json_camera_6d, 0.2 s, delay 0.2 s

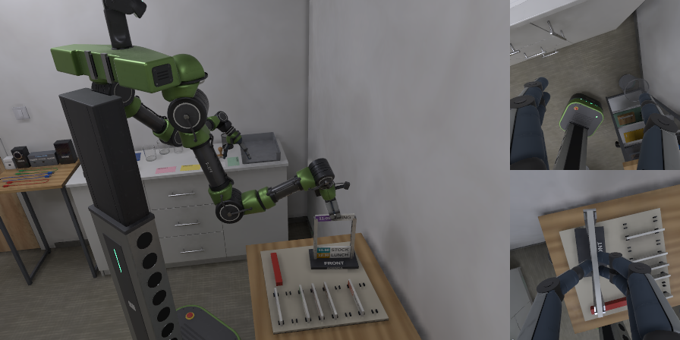R 310 174 1392, 34 87 35, -6 40 -92, 3, tips 0 -10 145, 12 10 146, -12 9 146. L -103 -77 2052, 11 85 51, 95 6 -30, 126, tips 0 75 145, 12 -74 147, -12 -74 147. Base. Camera 1870, -6 -88 -47
{"right": {"position": [0.310, 0.174, 1.392], "rotation": [0.939, -0.289, -0.187, -0.061, 0.395, -0.917], "gripper": 0.003, "thumb": [0.000, -0.010, 0.145], "index": [0.012, 0.010, 0.146], "middle": [-0.012, 0.009, 0.146]}, "left": {"position": [-0.103, -0.077, 2.052], "rotation": [0.291, -0.520, 0.803, 0.951, 0.063, -0.304], "gripper": 0.126, "thumb": [0.000, 0.075, 0.145], "index": [0.012, -0.074, 0.147], "middle": [-0.012, -0.074, 0.147]}, "base": [0.000, 0.000, 0.000]}

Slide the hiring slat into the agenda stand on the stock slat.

{"right": {"position": [0.315, 0.232, 1.424], "rotation": [0.953, -0.252, -0.167, -0.057, 0.393, -0.918], "gripper": 0.000, "thumb": [0.000, 0.004, 0.138], "index": [0.012, -0.002, 0.142], "middle": [-0.012, -0.002, 0.141]}, "left": {"position": [-0.103, -0.077, 2.052], "rotation": [0.291, -0.519, 0.803, 0.951, 0.063, -0.303], "gripper": 0.126, "thumb": [0.000, 0.075, 0.145], "index": [0.012, -0.074, 0.147], "middle": [-0.012, -0.074, 0.147]}, "base": [0.000, 0.000, 0.000]}
